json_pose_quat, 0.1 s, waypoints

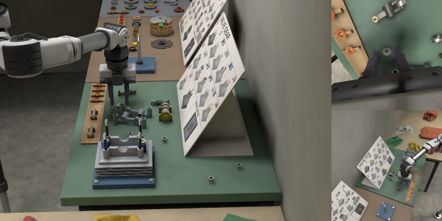R 618 -15 24, 0 0 -100, 100 1 0, 36. Base. Camera 749 -1532 890, 1 86 -51, 100 -2 -1
{"arm": {"position": [0.618, -0.015, 0.024], "rotation": [0.000, -0.702, -0.712, 0.002], "gripper": 0.036}, "base": [0.000, 0.000, 0.000]}

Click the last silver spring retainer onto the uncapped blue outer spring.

{"arm": {"position": [0.618, -0.017, 0.014], "rotation": [-0.002, -0.705, -0.710, -0.001], "gripper": 0.000}}
